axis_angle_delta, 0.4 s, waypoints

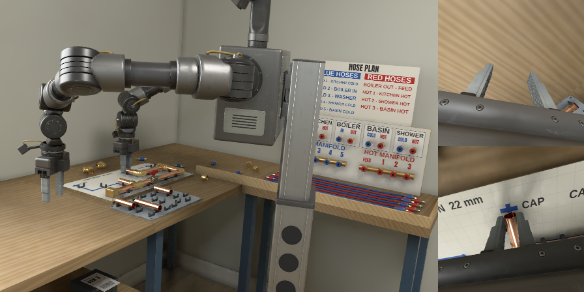R 612 -326 23, 0 0 -100, -33 -94 0, 20. L 580 278 92, 0 0 -100, 2 -100 0, 60. Base. Camera -145 1444 542, 20 -96 -20, -97 -21 7

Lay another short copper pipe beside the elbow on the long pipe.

right position: 0.0 0.0 0.0; gripper: 3.5
left position: 0.0 0.0 0.0; rotation: 0.36 0.93 0.08 0.1
base: 0.0 0.0 0.0
